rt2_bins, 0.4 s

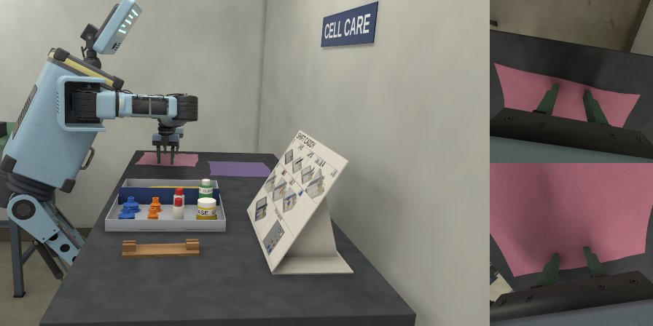R 414 30 13, 0 0 -100, 92 -40 0, 46. L 500 223 14, 0 0 -100, 91 -41 0, 46. Base. Camera -142 -1823 462, 44 87 -22, 89 -44 5

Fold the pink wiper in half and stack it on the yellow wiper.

0 128 128 128 128 127 128 157 128 128 128 128 128 128 154 128 128 128
